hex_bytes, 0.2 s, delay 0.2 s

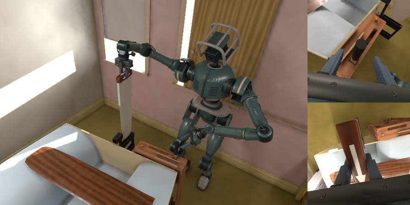R -171 702 1282, -2 100 -3, 89 0 -46, 30. L 232 1045 1021, -73 68 5, 6 0 100, 65. Base. Camera 1873, 2 58 82, 100 -4 0

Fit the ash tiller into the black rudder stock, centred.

7FE808839800800800FFE7FC8048878008008008C4800800800
